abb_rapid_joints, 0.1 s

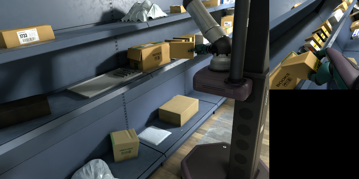R joints 26 51 -45 130 -43 -97 112, 403 -287 899, 89 39 -23, 40 -92 0, 36, tips 15 22 124, 24 72 125, 6 72 125, -10 43 56, -22 42 51. Torso joints 584. Base. Camera -344 1052 1258, 66 -65 -39, -73 -68 -10
MoveAbsJ [26.4,50.5,-45.1,130.2,-43.4,-96.5,112.1], vmax, fine, tool0;
g_MoveTo 35.7;
Set_thumb [15.3,21.6,124.1];
Set_index [24.1,72.1,125.3];
Set_middle [6.0,72.4,124.6];
Set_ring [-9.9,43.0,56.0];
Set_little [-21.8,41.6,50.7];
Set_torso [583.9];
Set_base [0.0,0.0,0.0];

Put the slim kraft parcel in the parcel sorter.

MoveAbsJ [27.6,51.9,-41.9,127.3,-31.8,-89.1,114.5], vmax, fine, tool0;
g_MoveTo 20.9;
Set_thumb [20.1,57.7,111.0];
Set_index [21.4,51.1,119.4];
Set_middle [5.4,54.3,118.6];
Set_ring [-10.1,42.5,55.9];
Set_little [-21.4,41.7,50.6];
Set_base [0.0,-0.1,0.0];
